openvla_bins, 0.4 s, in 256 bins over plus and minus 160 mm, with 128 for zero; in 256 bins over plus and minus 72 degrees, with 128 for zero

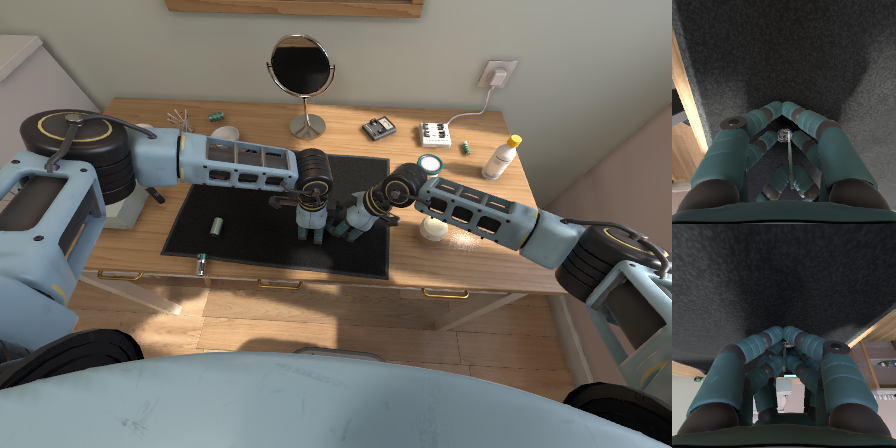R 0 6 665, -57 35 74, -10 87 -49, 0, tips 19 -7 131, 19 6 130, -19 8 131, -19 -8 131. L -59 16 679, -8 48 88, 9 -87 48, 0, tips 19 4 132, 19 -8 133, -19 -15 131, -19 17 131. Base. Head 6 60. Camera 618, 0 -49 -87

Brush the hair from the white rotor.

133 126 125 128 128 128 0 128 128 128 128 128 128 128 128 128 128 128 128 128 128 128 128 128 128 0 128 128 128 128 128 128 128 128 128 128 128 128 128 128 128 128 128
